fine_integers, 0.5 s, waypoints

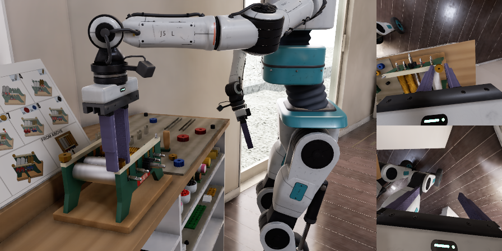R 163 -278 616, -30 14 -94, 4 -99 -16, 128. L 458 621 894, 0 0 -100, 21 98 0, 34. Base. Camera 215 1255 1175, 14 -94 -30, -99 -14 -2
16323,-27812,61556,-29488,-1006,4477,12800,45785,62092,89409,-3305,-31205,67,3375,0,0,0

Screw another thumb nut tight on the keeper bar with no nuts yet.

16421,-27793,61537,-29489,-1006,4478,12800,45759,62107,89435,-2728,-31268,69,1475,-2,-2,-2
